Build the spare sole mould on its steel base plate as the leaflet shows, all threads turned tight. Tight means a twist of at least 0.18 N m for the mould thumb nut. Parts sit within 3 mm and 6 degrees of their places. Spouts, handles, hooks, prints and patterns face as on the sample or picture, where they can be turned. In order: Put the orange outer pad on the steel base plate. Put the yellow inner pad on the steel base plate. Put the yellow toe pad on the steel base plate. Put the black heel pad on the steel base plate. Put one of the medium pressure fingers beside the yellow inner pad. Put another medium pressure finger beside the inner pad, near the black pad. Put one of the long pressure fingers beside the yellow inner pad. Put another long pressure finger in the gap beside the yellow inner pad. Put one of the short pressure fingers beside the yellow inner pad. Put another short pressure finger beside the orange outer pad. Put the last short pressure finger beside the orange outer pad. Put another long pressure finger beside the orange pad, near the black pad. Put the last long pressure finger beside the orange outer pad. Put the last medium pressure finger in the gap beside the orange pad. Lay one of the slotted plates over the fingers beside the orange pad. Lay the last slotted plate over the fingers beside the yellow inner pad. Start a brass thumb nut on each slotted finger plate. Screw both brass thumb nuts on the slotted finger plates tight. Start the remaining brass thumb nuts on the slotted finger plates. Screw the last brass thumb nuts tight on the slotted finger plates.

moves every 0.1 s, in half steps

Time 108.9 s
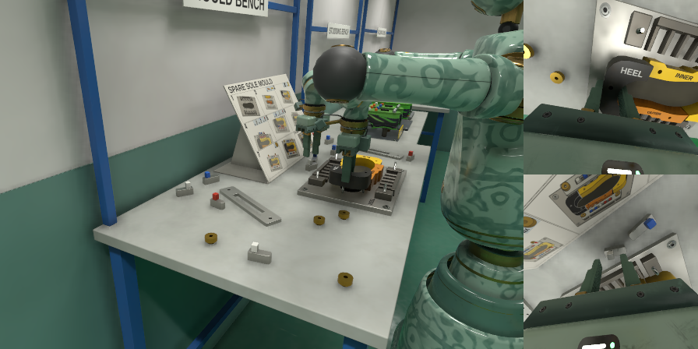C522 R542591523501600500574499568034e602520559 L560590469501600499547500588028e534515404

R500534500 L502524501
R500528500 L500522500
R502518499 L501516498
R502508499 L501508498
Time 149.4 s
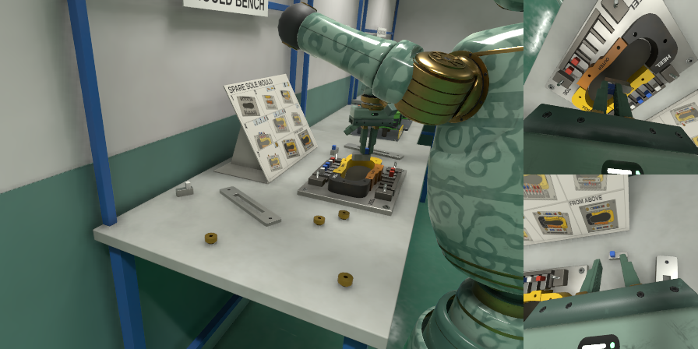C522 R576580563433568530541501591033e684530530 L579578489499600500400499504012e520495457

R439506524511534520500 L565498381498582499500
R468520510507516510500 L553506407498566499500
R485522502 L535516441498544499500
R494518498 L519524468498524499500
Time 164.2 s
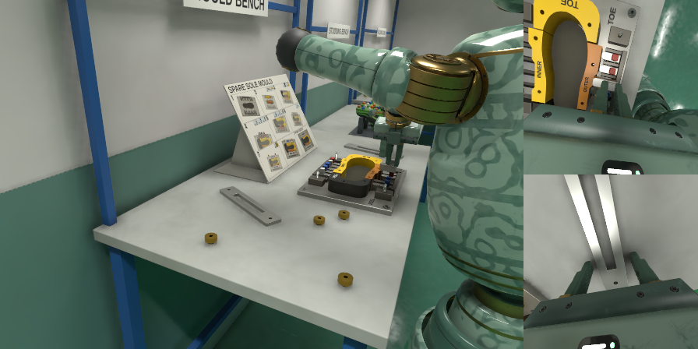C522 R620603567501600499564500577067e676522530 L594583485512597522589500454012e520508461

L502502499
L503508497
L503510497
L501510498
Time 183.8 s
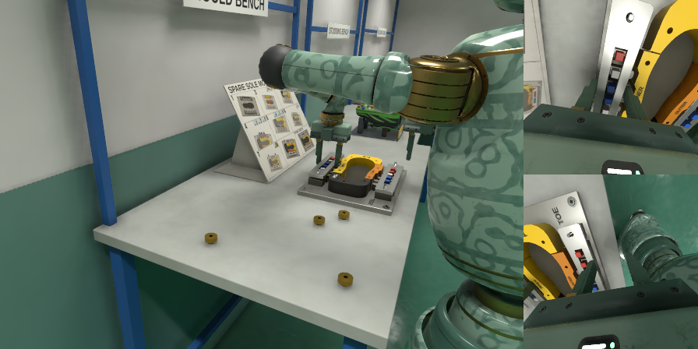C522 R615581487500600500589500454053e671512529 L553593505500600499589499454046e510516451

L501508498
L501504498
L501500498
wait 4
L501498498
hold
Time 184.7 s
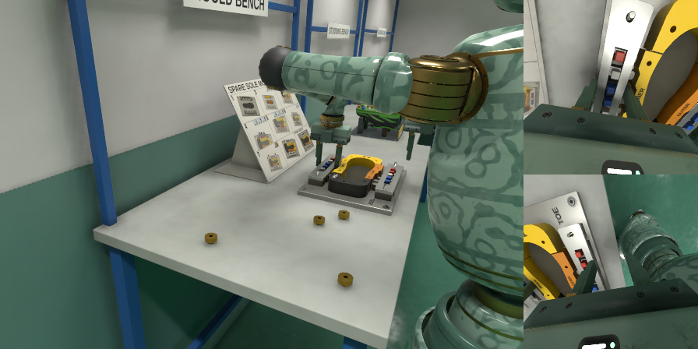C522 R615581487500600500589500454053e671512529 L553594505500600498589499454046e510517451

hold
L500498500502500499500
hold
L501500498500500500510
L502502499500500500507
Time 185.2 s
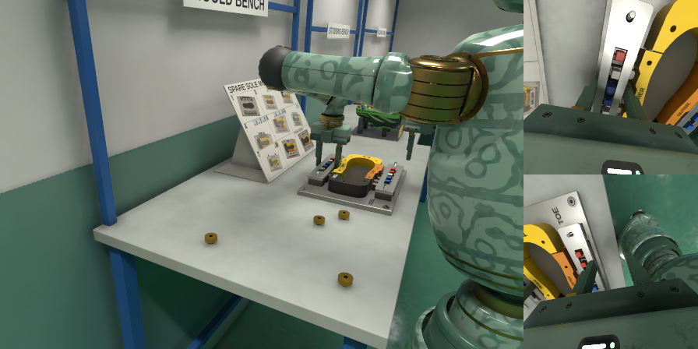C522 R615581487500600500589500454053e671512529 L553594505500600498589499454051e510517451

hold
hold
L498496499
L500490500
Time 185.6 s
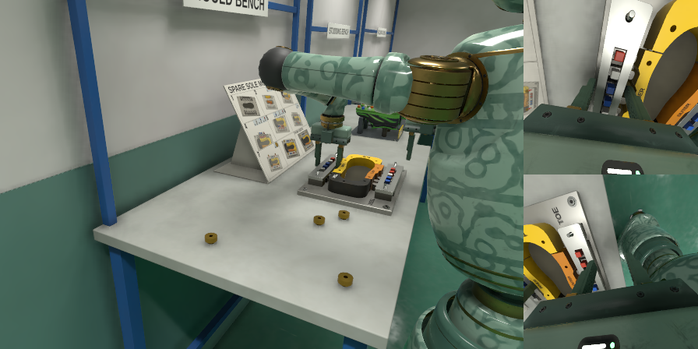C522 R615581487500600500589500454053e671512529 L553594505500600499589499454053e510517451

L500480500
L501460498
L501446498
L502452501
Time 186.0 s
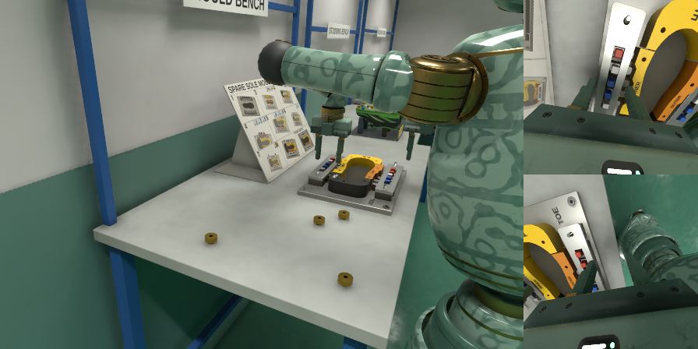C522 R615581487500600500589500454053e671512529 L553587505500600499589499454053e510513450

L502470501
L501488498
hold
hold
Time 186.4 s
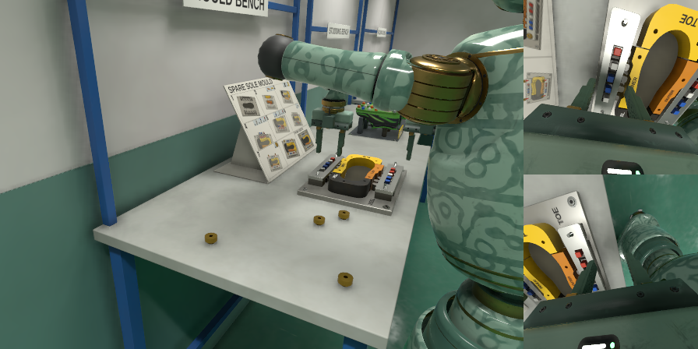C522 R615581487500600500589500454053e671512529 L553583505500600499589499454053e510511450

hold
B499502504
B496506516
B491513533
B487519550
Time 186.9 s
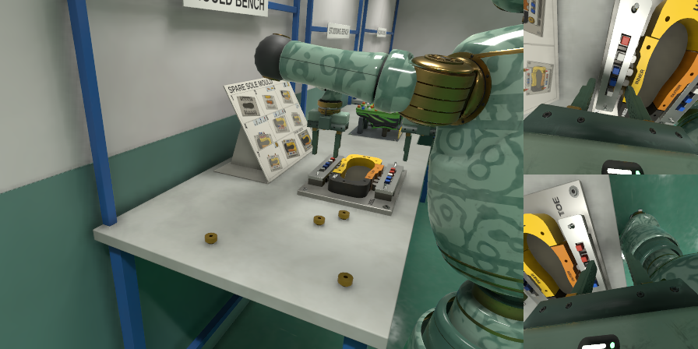C522 R610581484500600500591500458053e664512528 L547584499500600498591499458053e506511441

B483524561
L499498498 B481526567
B481526568
B483524564
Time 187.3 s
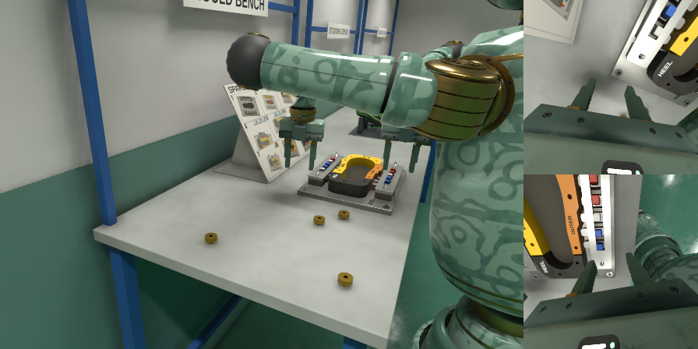C522 R590581465501600500597499476053e635512520 L525583469500600499597499476053e496511405

B485521554
B489516540
B494509522
hold
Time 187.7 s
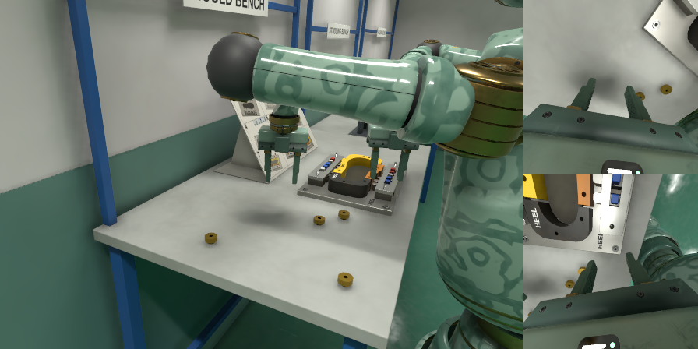C522 R578581451501600501599499488053e617512511 L514583447501600499599499488053e493511380

hold
hold
hold
hold
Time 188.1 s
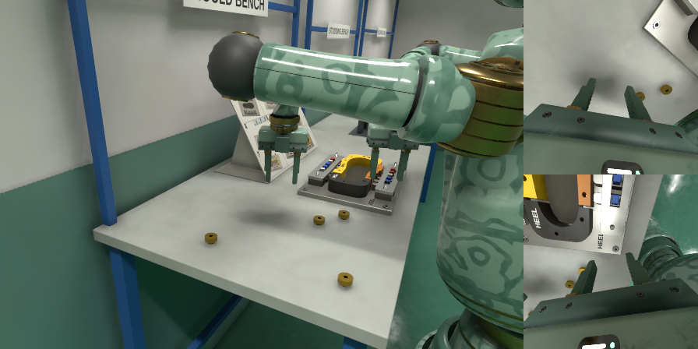C522 R579581452500600500599500488053e617512511 L514583448501600499599499488053e493511381

hold
hold
R497498497500494500494 L497498497500500500494
R488498492500484500500 L492498492500498500500
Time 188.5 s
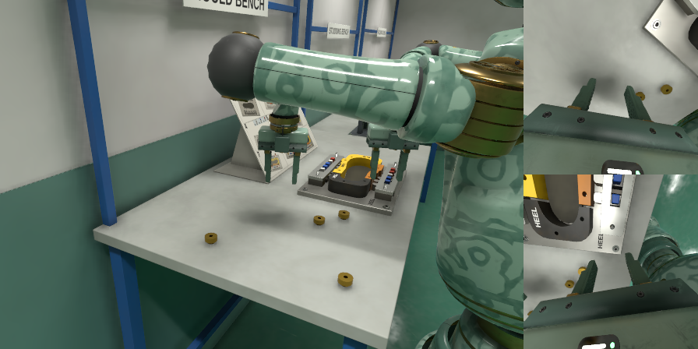C522 R578581452500600500599500489047e617512511 L514583447501600499599499488047e493511381

R470500487500460500500 L479500478500492500500
R455500481500438500500 L465500463500488500500
R443498474500422500500 L448500448500484500500
R438498470500414500500 L436498438500480500500
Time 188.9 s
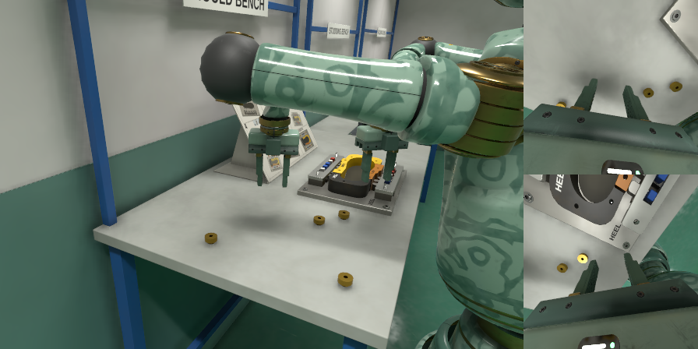C522 R570581448501600500596499528047e609510506 L507583441501600499600499496047e491511372

R434500469499410502500 L432498433500476500500
R433498471499408502500 L430498430500476500500
R433498471499408502500 L428500430500476500500
R435498471499410502500 L428500430499476502500
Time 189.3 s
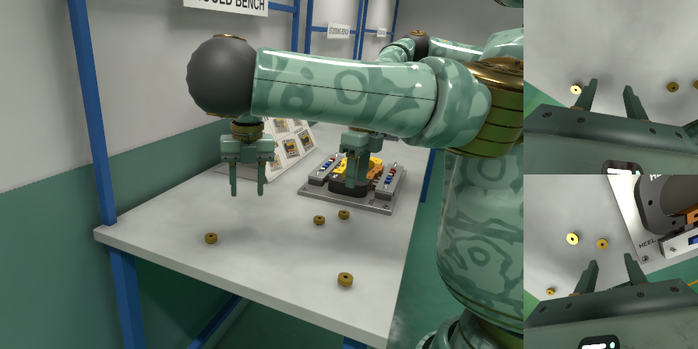C522 R558581443501600500565499576047e599507496 L494583428501600500599499511047e490512356

R435500471499408502500 L430500432498476501500
R435500471500410500500 L437500436498480499500
R439504474500414500500 L450506448500484500500
R444510476499422502500 L463516462499488502500
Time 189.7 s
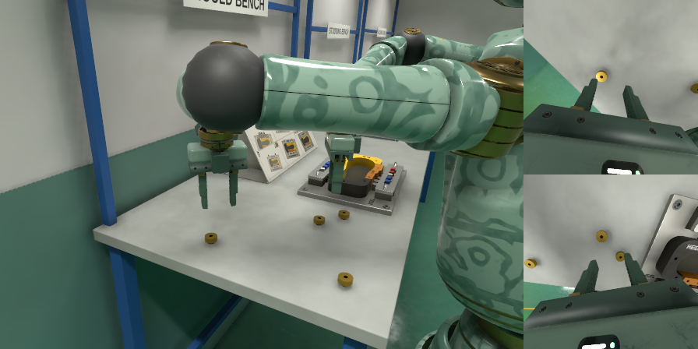C522 R542581436501600500499500600047e591506485 L479584413501600500596499528047e492514344

R459530482499444502500 L479528479499492502500
R478546490499466502500 L492534492
R491544495499484502500 L498528499
R498528499 L502516501
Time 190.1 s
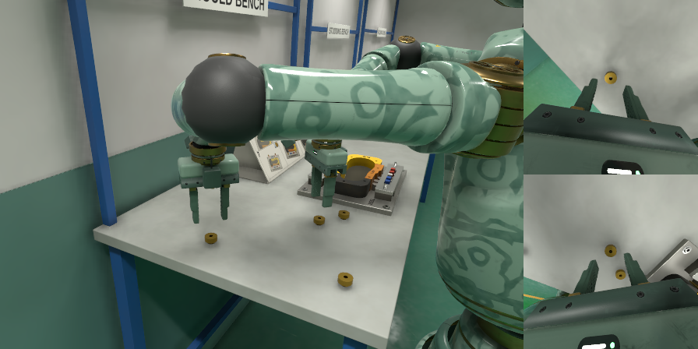C522 R536589434501600500470500595047e587511480 L476590411501600499595499531047e492517343

R502514501 L502504501500500500500
hold
hold
L502500501
R500500500
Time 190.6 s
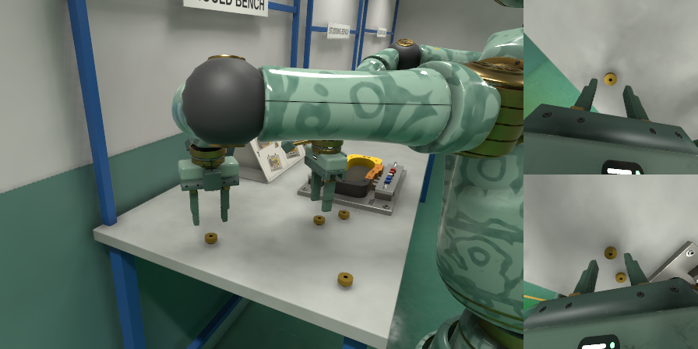C522 R536591434500600500470500595047e587512480 L477591411501600499595499531047e492517343

R500504500 L502502499
R500510500 L501508498
R502522499 L501524498
R502534499 L502536499
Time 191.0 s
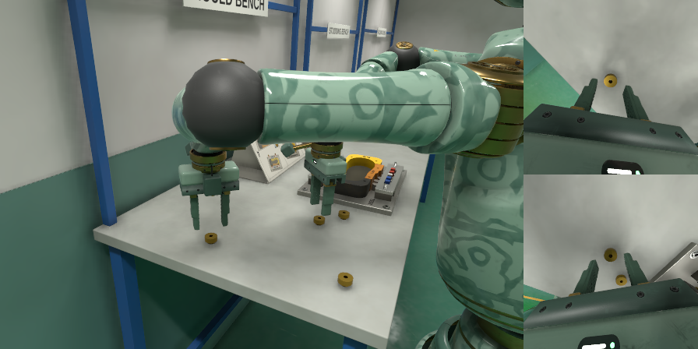C522 R537594434500600500470500595047e587514479 L477595411501600499595499531047e492518343

R502542501 L502542499
R500540500 L501540498e498508508
R501528498 L501528498
R500516500 L502514501
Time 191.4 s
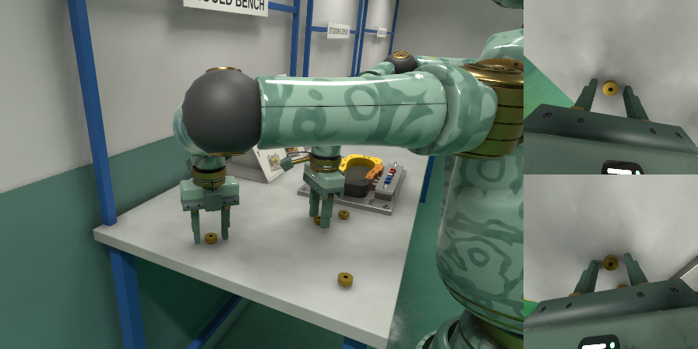C522 R536602434500600500470500595047e586519479 L477602410501600499595499531047e491520345

L502506501
hold
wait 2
R502500501500500500460 L502498499500500500460
R502500501500500500460 L502498499500500500460
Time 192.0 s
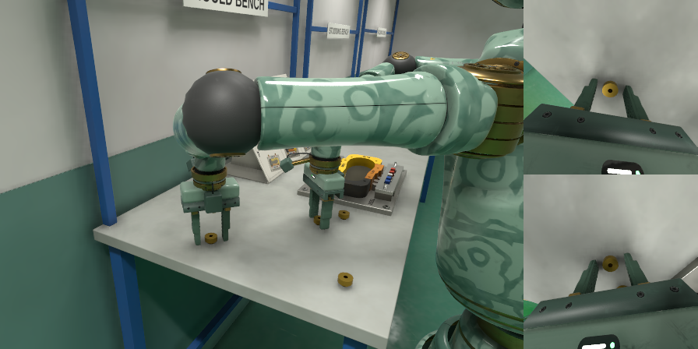C522 R536602434500600500470500595047e586519479 L477602410501600499595499531047e491520345

R502500499500500500460 L500498500500500500460
R501498498500500500475
hold
L502500499500500500460
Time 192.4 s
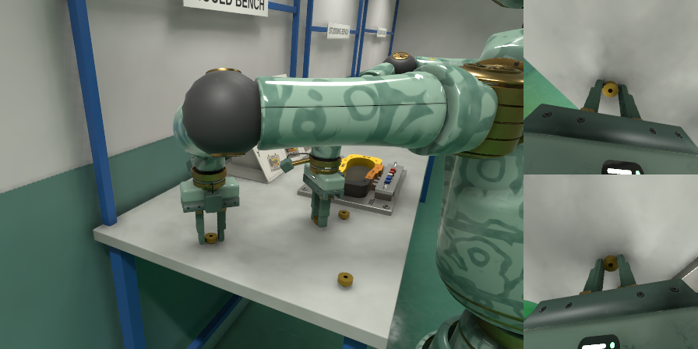C522 R536602434500600500470500595025e586520479 L477602410501600499595499531025e491520345

L502498499500500500490
L501500498500500500490
R502494501 L500494500500500500490
R502486501 L500484500
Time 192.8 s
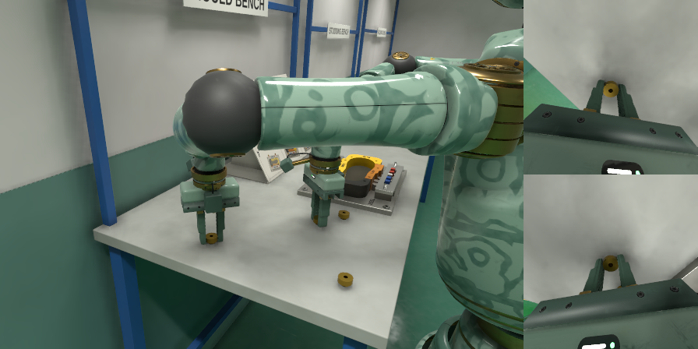C522 R537602434500600500470500595025e586519479 L477602410501600499595499531025e491520345

R503466503500498500500 L505458505500496500500
R509440507500492500500 L508426515500488500500
R523420523502478501500 L518402540500470500500
R546414544500460500500 L531396573500444500500
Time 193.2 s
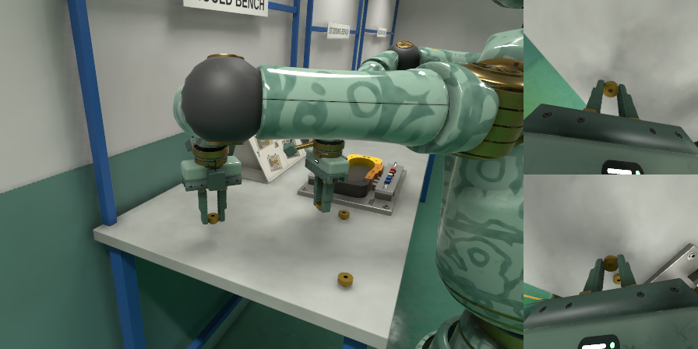C522 R537593435500600500466500594025e588511482 L478592413501600499593499537025e491516345

R566430567501442498500 L545412598498426499500
R580458583501428498500 L556444609498416499500
R585482590501420498500 L565472610500410500500
R587494591501418498500 L570490607502408501500
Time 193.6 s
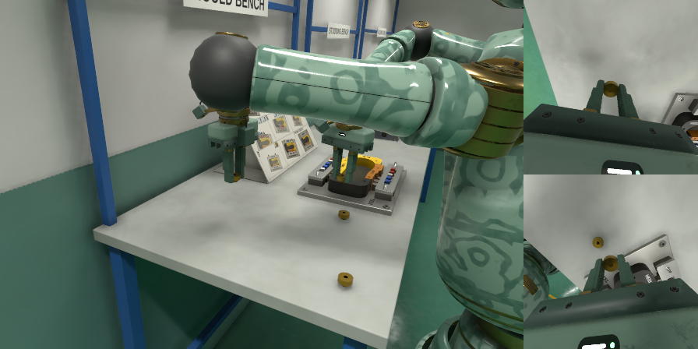C522 R553581452499600500424500566025e603501498 L489576436501600498554501584025e490512364

R590498592501418498500 L574496604502408501500
R591500590501418498500 L580500599500408500500e521508602
R588500592501418498500 L586500593500408500500
R588500592501418498500 L589498590502410501500
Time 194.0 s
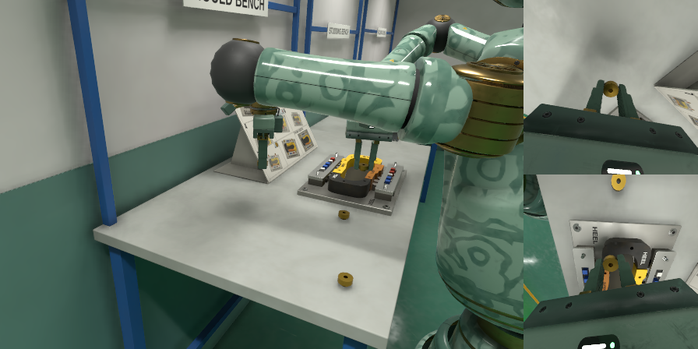C522 R571581470499600500401500512025e623496511 L505576457501600498491502600025e494513386

R589500590501418498500 L594500585502410501500
R589500590502418499500 L598498580500408500500
R590500592502418499500 L604498573500408500500
R590500592501416498500e625514514 L608498568502408501500
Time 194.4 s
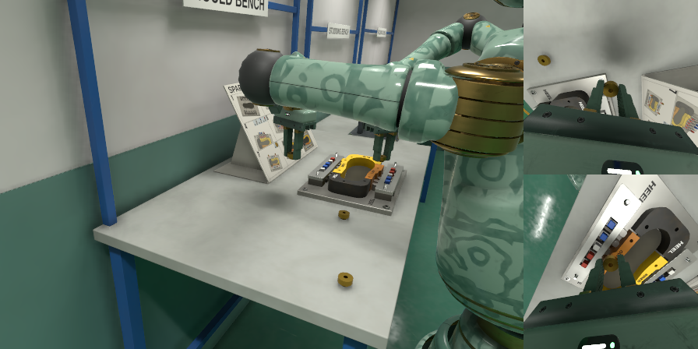C522 R589581489499600500411499455025e648494517 L525576474501600498432502573025e504517405

R584500584501422498500e624534510 L596502556502420501500
R574500575502432499500e611546504 L577508543500436500500
R555508557502450499500e577536499 L549524524500458500500
R534518535502470499500e538522498 L524542511502480501500
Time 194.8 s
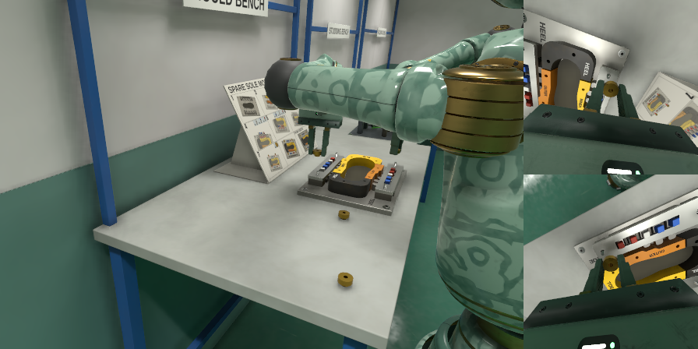C522 R604581504499600499441499419025e671501518 L542578484500600498406500534025e514521417

R517528513501486498500 L506554500
R505526505 L498540499
R502516501 L498520499
R501506498 L501506498
